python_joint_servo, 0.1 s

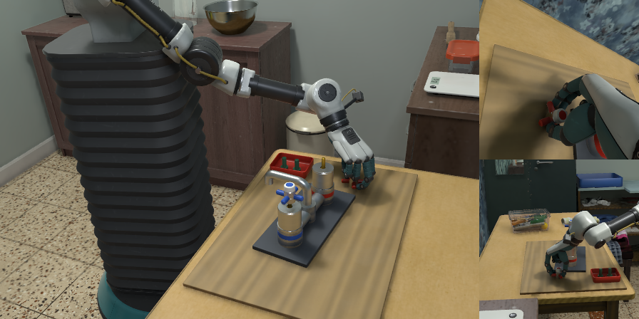R joints 35 -7 38 -41 -54 68, 602 -230 29, -1 0 -100, 69 -72 -1, 29, tips 15 22 124, 24 66 125, 6 66 125, -10 40 66, -21 39 60. Torso joints 410. Base. Camera 512 -1253 682, -16 85 -50, 99 15 -7
arm.servo_j([0.616, -0.114, 0.658, -0.721, -0.940, 1.190])
arm.gripper.move(0.029)
arm.move_thumb(0.015, 0.022, 0.124)
arm.move_index(0.024, 0.066, 0.125)
arm.move_middle(0.006, 0.066, 0.125)
arm.move_ring(-0.010, 0.040, 0.066)
arm.move_little(-0.021, 0.039, 0.060)
torso.move(0.410)
base.move(0.000, 0.000, 0.000)

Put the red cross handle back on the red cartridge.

arm.gripper.move(0.012)
arm.move_thumb(0.016, 0.035, 0.122)
arm.move_index(0.024, 0.064, 0.124)
arm.move_middle(0.006, 0.064, 0.124)
arm.move_ring(-0.010, 0.040, 0.063)
arm.move_little(-0.020, 0.039, 0.057)
